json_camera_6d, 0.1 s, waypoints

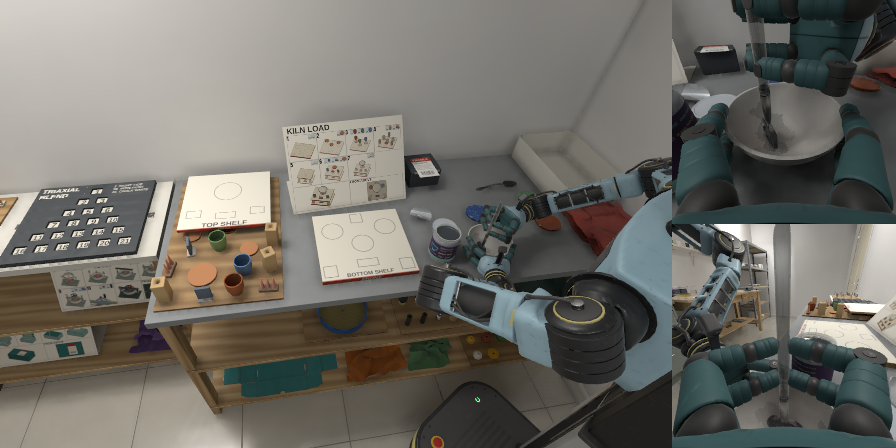R 447 13 1099, -89 31 -33, -45 -65 62, 5, tips 19 -11 108, 19 10 108, -19 10 107, -19 -10 108. L 479 75 1151, 22 -53 82, 97 18 -14, 112, tips 19 66 132, 19 -66 131, -19 -67 131, -19 67 131. Base. Camera 918, 2 -70 -72
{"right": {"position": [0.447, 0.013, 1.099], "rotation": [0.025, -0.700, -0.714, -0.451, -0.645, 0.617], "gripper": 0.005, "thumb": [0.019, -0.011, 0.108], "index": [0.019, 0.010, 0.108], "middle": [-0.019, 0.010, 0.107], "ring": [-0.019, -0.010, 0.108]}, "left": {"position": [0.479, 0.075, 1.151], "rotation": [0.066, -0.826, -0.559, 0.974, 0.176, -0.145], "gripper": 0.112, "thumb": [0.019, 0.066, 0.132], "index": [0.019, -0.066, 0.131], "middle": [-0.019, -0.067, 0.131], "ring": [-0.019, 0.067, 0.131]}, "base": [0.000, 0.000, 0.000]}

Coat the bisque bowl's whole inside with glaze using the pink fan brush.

{"right": {"position": [0.456, 0.018, 1.096], "rotation": [0.031, -0.702, -0.712, -0.452, -0.645, 0.616], "gripper": 0.000, "thumb": [0.019, -0.005, 0.104], "index": [0.019, 0.001, 0.102], "middle": [-0.019, 0.002, 0.102], "ring": [-0.019, -0.002, 0.101]}, "left": {"position": [0.479, 0.076, 1.153], "rotation": [0.066, -0.829, -0.555, 0.974, 0.176, -0.146], "gripper": 0.112, "thumb": [0.018, 0.065, 0.132], "index": [0.019, -0.066, 0.131], "middle": [-0.019, -0.066, 0.131], "ring": [-0.019, 0.066, 0.131]}, "base": [0.000, 0.000, 0.000]}
